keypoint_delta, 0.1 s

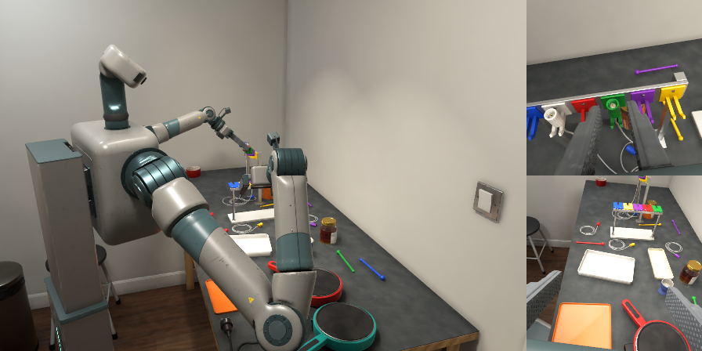R 10 417 1073, -17 54 82, 98 2 19, 128. L -90 556 2015, 71 67 22, 29 0 -96, 32. Base. Camera 836, 0 33 94, 100 0 0

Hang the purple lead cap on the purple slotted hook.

R500500500499500500499500500 L478478494500499499500499499 B500500500
